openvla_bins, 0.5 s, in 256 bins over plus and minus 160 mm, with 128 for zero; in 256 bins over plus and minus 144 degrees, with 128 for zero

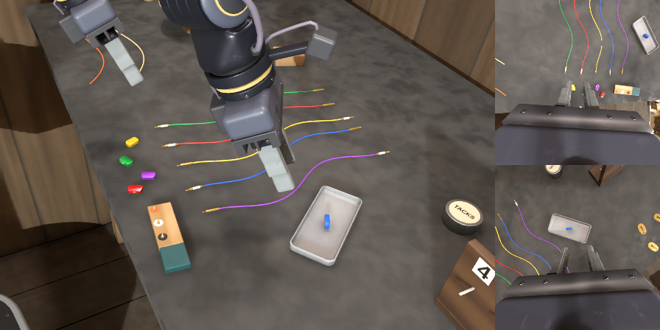R 43 3 571, 36 72 59, -8 66 -75, 35. L -168 -135 703, 36 69 63, 38 50 -77, 22. Camera 497, 6 -75 -66

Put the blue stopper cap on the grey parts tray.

done
